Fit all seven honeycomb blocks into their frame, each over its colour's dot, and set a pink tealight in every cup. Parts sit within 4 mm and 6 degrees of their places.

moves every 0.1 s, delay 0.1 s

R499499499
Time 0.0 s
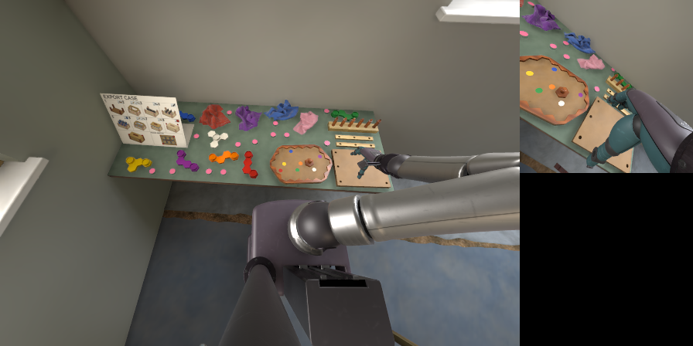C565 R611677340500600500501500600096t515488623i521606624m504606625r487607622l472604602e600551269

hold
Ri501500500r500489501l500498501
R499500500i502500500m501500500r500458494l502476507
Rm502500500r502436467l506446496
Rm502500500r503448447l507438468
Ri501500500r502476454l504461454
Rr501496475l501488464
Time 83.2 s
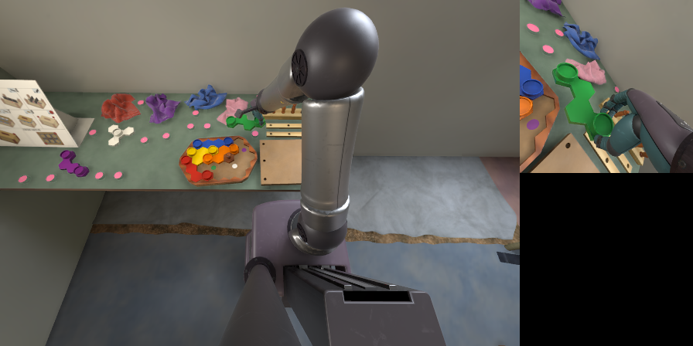C565 R502655391513599505465499594038t515519624i524572626m507572625r490543556l478542551e529537312

hold
hold
hold
hold
R502500502t505532490
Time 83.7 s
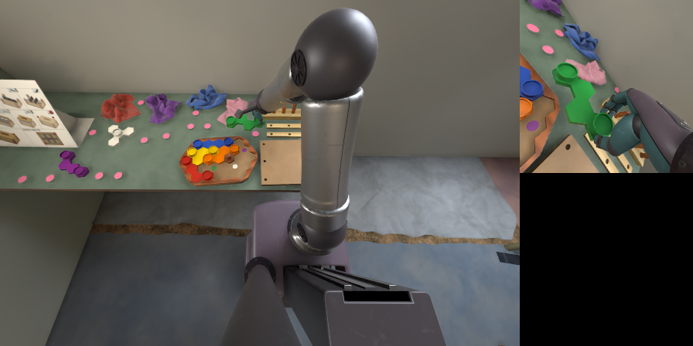C565 R502655391513599505465499594038t515519624i524572626m507572625r490543556l478542551e530537312

hold
hold
R500488498499500501500
R496476492499501502500
R487468477499501503500
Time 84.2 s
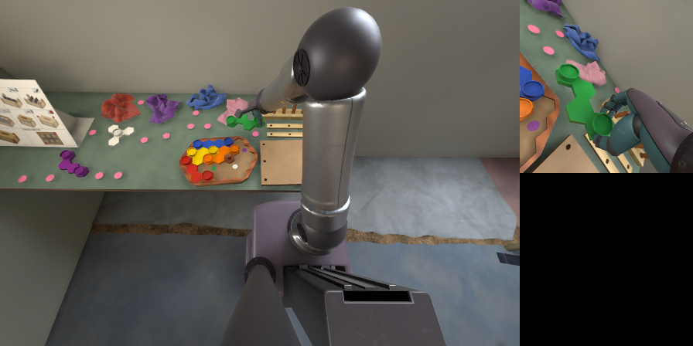C565 R502652389512599505465500594038t517519624i524572626m507571625r490543556l478542551e532536309

R475470462499502505500
R467477451499502505500
R464485445498502506500t501532490
R464493443498502506500e485489451
R464500442498502506500e486493456
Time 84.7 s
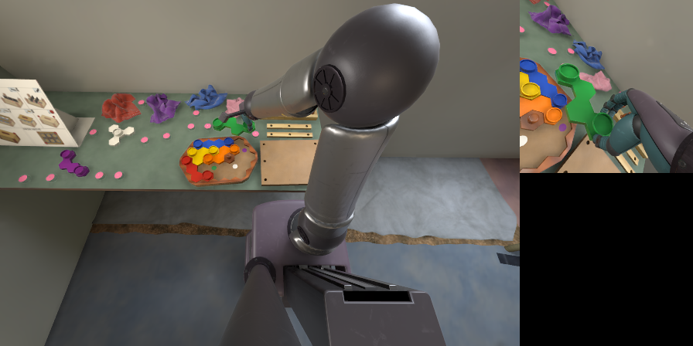C565 R488643369505600504468498595038t517519624i524572626m507572625r490543556l478542551e532529292

R464509443498501506500e483496464
R464516445498501506500e480500472
R468526452498501505500
R473536460498502505500
R481544471498502504500e453514498
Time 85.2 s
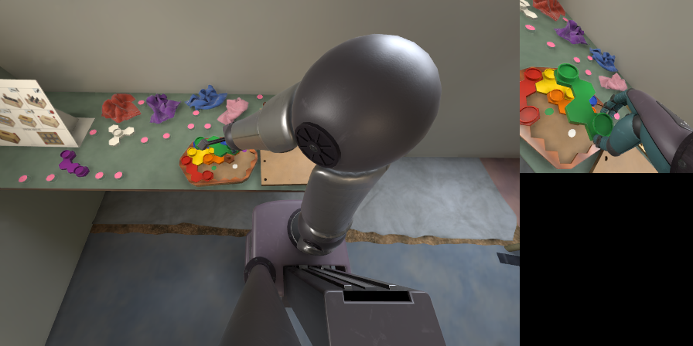C565 R473650346498600502470498595038t516519624i524572626m507572625r490543556l478542551e522529282

R488548481499502504500e456517513
R492548488500502504500e462519526
R496547492500501505500e465522532
R497544495e466524531
R499535497499500503500e471521522
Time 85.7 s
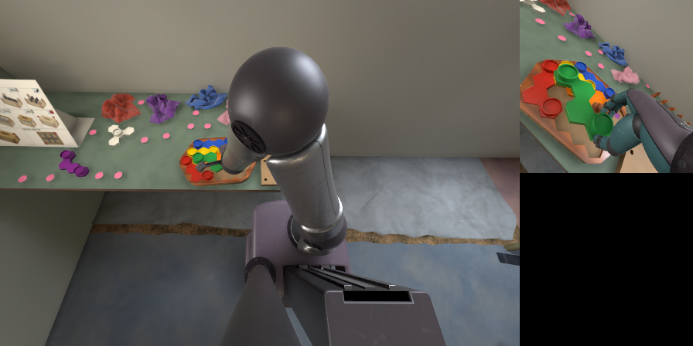C565 R469669339493600501472497596038t516519624i524572626m507572625r490543556l478542551e509536293

R500522500e478514509
R502510501
R502504502500500501500
hold
R503502502
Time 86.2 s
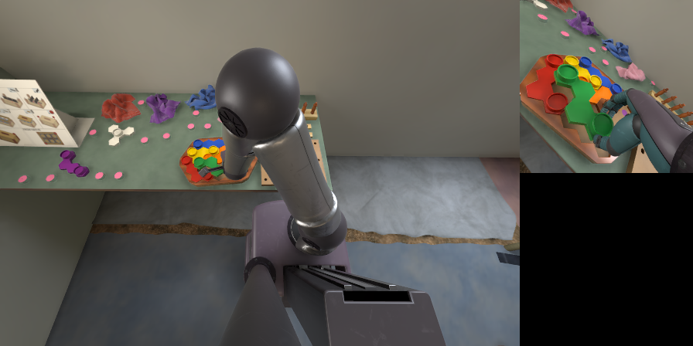C565 R468674339492600501473497596038t516519624i524572626m507572625r490543556l478542551e506540298

hold
R503507503500500501500
R502516505500500503500
R502525505500499504500
R502530505
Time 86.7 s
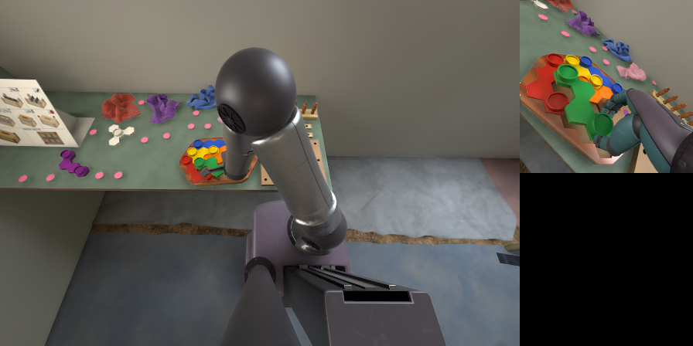C565 R468677340490599501473497596038t516519624i524572626m507572625r490543556l478542551e505542303

R502526503499499503500
R502517502
hold
hold
Rt501532490m500487496
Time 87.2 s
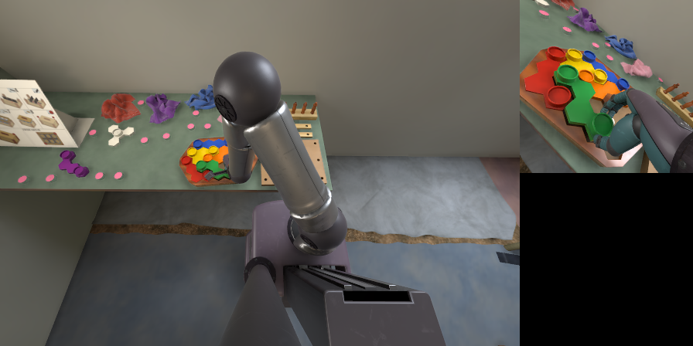C565 R468684339487599500472497596038t516519624i524572626m507572625r490543556l478542551e502548310

hold
hold
hold
R503501504
hold
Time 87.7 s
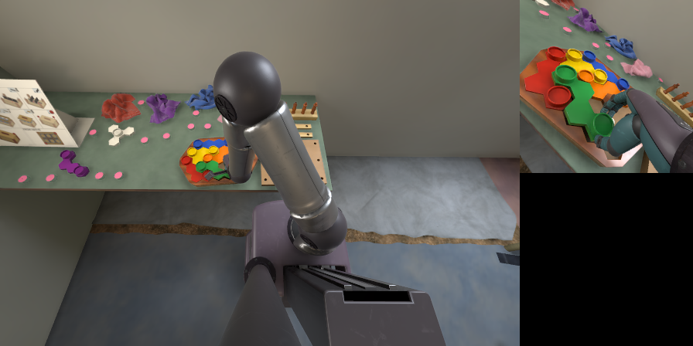C565 R468684340487599500472497596038t514519624i524572626m507572625r490543556l478542551e502548310

hold
hold
hold
R501502501501502500500
R500502500501504500500
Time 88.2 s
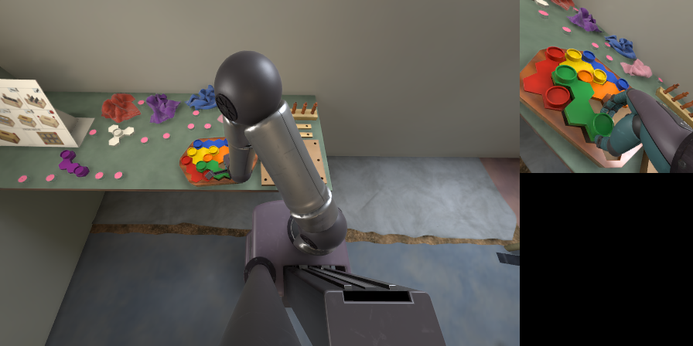C565 R468684340487599500472496596038t514519624i524572626m507572625r490543556l478542551e502548310

R500502499
Rt504532490
R502502501500501500500
hold
hold
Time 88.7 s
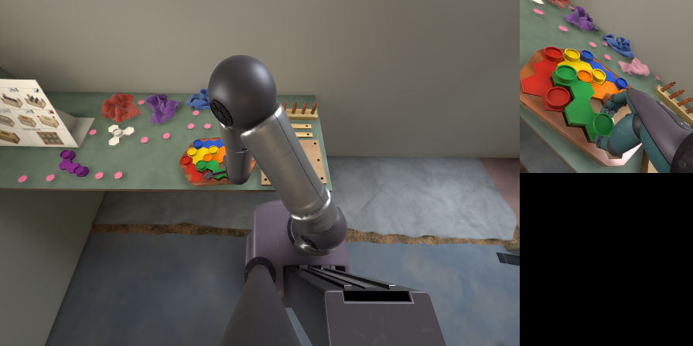C565 R468684339488599501476496597038t515519624i524572626m507572625r490543556l478542551e500548308

hold
hold
hold
hold
R501501502
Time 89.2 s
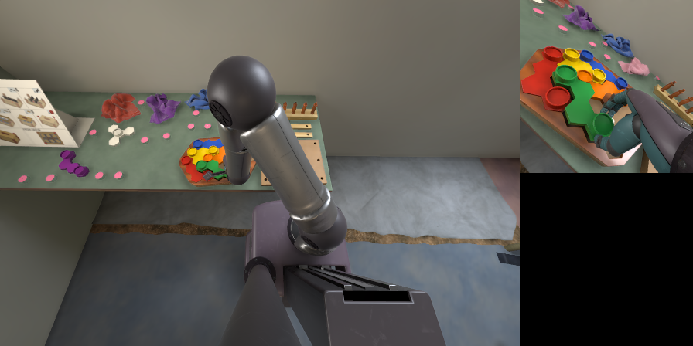C565 R468684339488599501476496597038t515519624i524572626m507572625r490543556l478542551e500548308

hold
hold
hold
R502502502t505532490
R503504502500499501500
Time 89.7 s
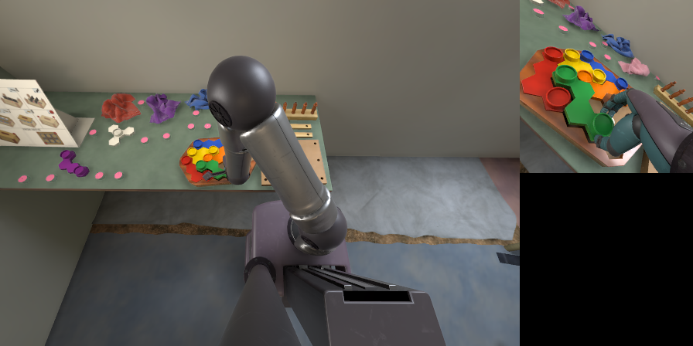C565 R467684339488599501476496597038t515519624i524572626m507572625r490543556l478542551e500548308

R503506502
R503508502499499501500
R502509502
R502509502
R502509502
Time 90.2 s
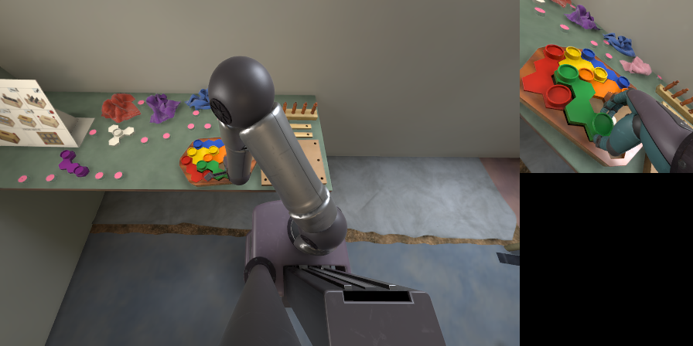C565 R468686339487599500475497597038t517519624i524572626m507572625r490543556l478542551e500550311

R501508501
R501508501500501500500
R500507501
R501507501
hold
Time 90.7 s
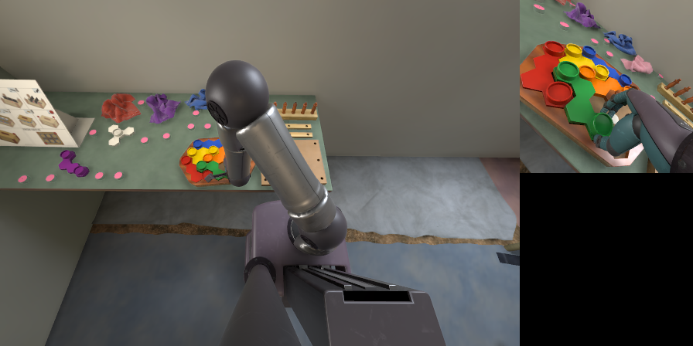C565 R467689339487599501475496597038t516519624i524572626m507572625r490543556l478542551e498552312

R502501501
hold
hold
hold
hold
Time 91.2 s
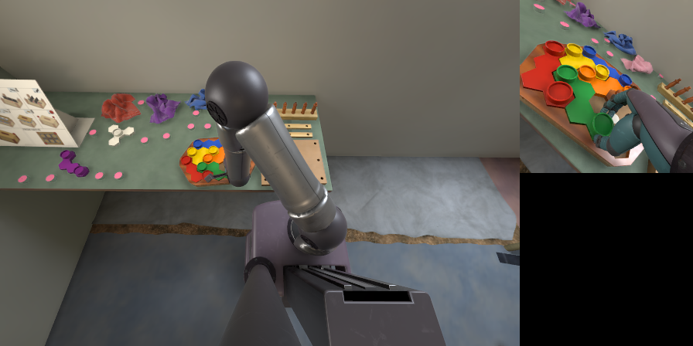C565 R467688339487599500475496597038t516519624i524572626m507572625r490543556l478542551e498552312

hold
Rt502528492i497484496m500488497
Rt501512498i499493499m500495499
Rt500499500i500501500m500501500
Rt500497500i500503500m500503500
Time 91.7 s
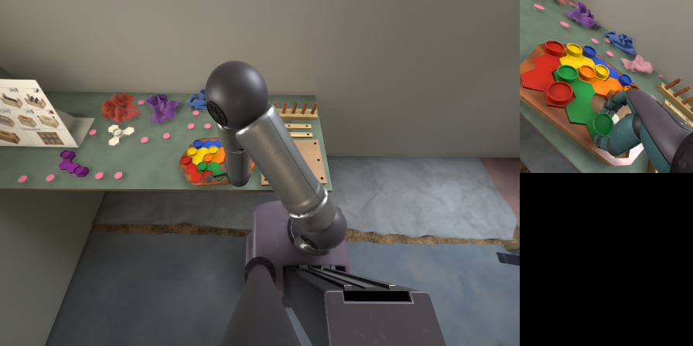C565 R467688339487599500475496597040t516518624i524573626m507573625r490543556l478542551e498552312

Rt500496500i500504500m500504500
Rt500492500i500510500m500509500r500500503l500499503
Rt500494500i500508500r500499504
R502502502t499497500i499504499m500504500r500498507l501498506
R502501502l500499503
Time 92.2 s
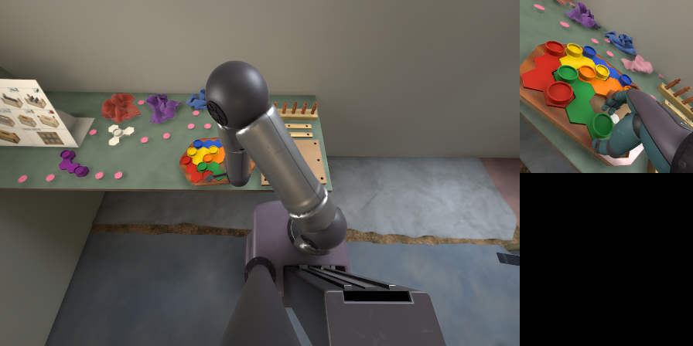C565 R467688339487599500475496597056t515511624i524582626m507582625r490541561l478540555e498552312

R502492502r500501503l500500503
R501479503t500501500r500500502l500500502
R499466514500501498500r500500502
R496459528500503497500r500499503
R491464545500504496500r500500501l501500501
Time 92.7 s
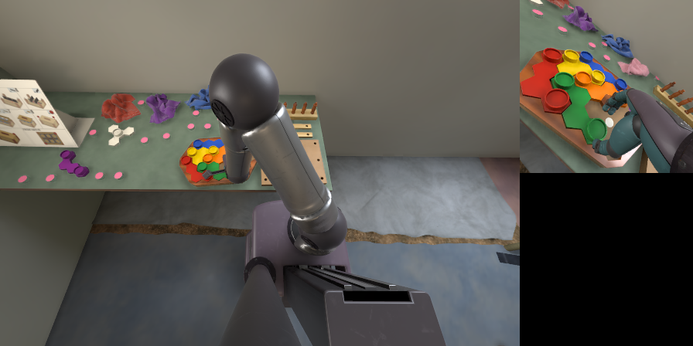C565 R467679343489599501477497597055t515512624i523581625m507582625r490541565l478540558e503544304

R489475556500505496500r500499501
R489487556500504496500
R491496548500504497500l500499501
R494501539499503498500
R495503537500503498500e435540452
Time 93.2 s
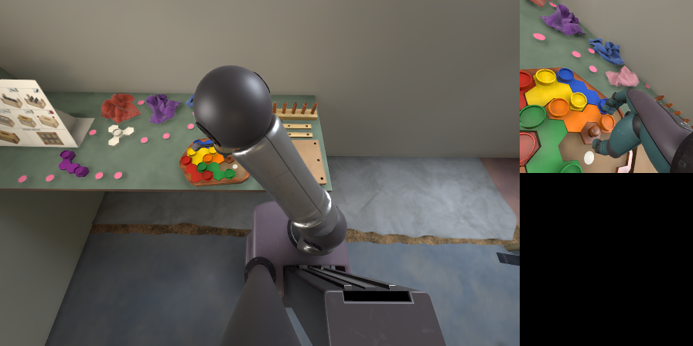C565 R462671363495600500483499599055t515512624i523582625m507582625r490540566l478539559e495546296

R491501545e424559446
R487499556501503498500e425572455
R484498565501504497500e434579473
R484500567501505496500e450576493
R488502561501505496500e466564505
